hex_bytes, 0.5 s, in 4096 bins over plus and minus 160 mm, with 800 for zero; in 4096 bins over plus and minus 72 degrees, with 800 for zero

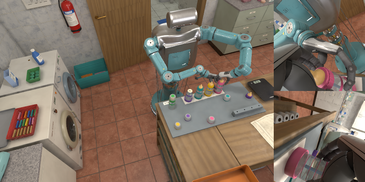R 581 1129 942, 36 47 -81, 91 1 41, 45, tips 15 16 125, 21 77 125, 3 76 125. L 582 1070 937, 0 100 0, 85 0 -53, 50, tips 17 -14 124, 21 -79 125, 4 -79 125. Base. Camera 2063, -7 76 64, 100 9 0

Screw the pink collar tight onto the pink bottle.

800800800800800800AE38008008008008008008008008007FA7F08017F38021DD6BA7F37FF801800800800800800800800800800
